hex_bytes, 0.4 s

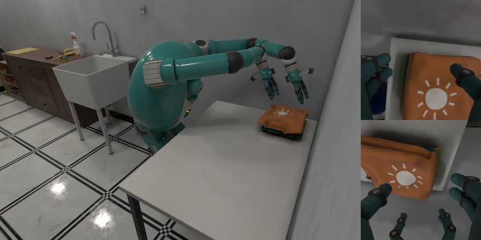R 458 496 1072, 32 86 -40, 53 19 83, 85, tips 0 -52 146, 12 51 147, -12 50 147. L 574 491 997, 32 86 -40, -55 -18 -82, 85, tips 0 52 145, 12 -51 147, -12 -50 147. Base. Camera 1408, -3 50 87, 100 6 0

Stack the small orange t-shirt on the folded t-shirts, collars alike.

7F47C679C7CE7F38181618007188068008D28058008DD8078117FE78081F8128140EB8008F68048006FF80B8006FE800800800800
